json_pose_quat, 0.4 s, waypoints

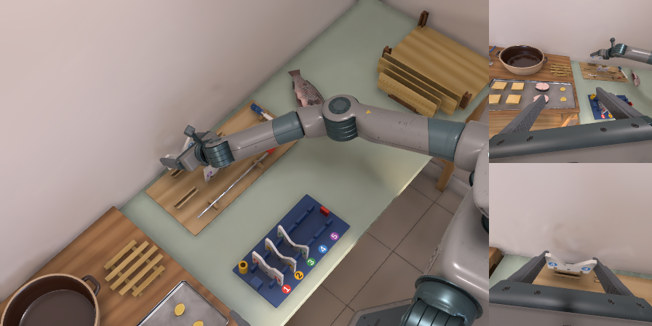R 927 -21 117, 74 -13 -66, -17 -99 0, 109. L 456 445 311, 71 -37 -60, -19 -92 35, 128. Base. Camera 158 713 1619, 32 -45 -84, -84 -54 -3
{"right": {"position": [0.927, -0.021, 0.117], "rotation": [0.036, 0.908, -0.076, 0.410], "gripper": 0.109}, "left": {"position": [0.456, 0.445, 0.311], "rotation": [0.202, 0.893, -0.016, 0.402], "gripper": 0.128}, "base": [0.000, 0.000, 0.000]}

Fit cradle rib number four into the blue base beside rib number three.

{"right": {"position": [0.850, -0.018, 0.148], "rotation": [-0.021, 0.911, 0.053, 0.408], "gripper": 0.099}, "left": {"position": [0.456, 0.444, 0.311], "rotation": [0.201, 0.893, -0.016, 0.402]}}
